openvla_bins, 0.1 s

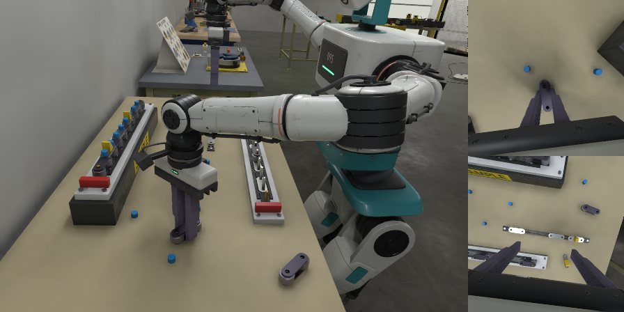R -68 -272 1145, -5 89 46, -5 -46 88, 128. L -101 155 696, -5 88 46, -76 -34 55, 22. Base. Camera 479, 5 -89 -46

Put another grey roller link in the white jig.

128 128 128 128 128 128 255 130 118 125 128 128 128 20 128 128 128
